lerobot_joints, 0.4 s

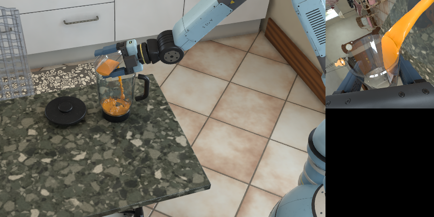R joints -41 31 16 113 152 36 112, 563 680 1012, 25 92 -30, -29 -22 -93, 70. Camera -641 964 1971, 68 -28 -68, -34 -94 6
{"j1.pos": -40.9, "j2.pos": 31.3, "j3.pos": 16.4, "j4.pos": 112.9, "j5.pos": 151.6, "j6.pos": 35.8, "j7.pos": 111.9, "grip.pos": 74}

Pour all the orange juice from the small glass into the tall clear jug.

{"j1.pos": -35.9, "j2.pos": 32.2, "j3.pos": 21.0, "j4.pos": 112.7, "j5.pos": 151.4, "j6.pos": 36.8, "j7.pos": 125.5, "grip.pos": 64}
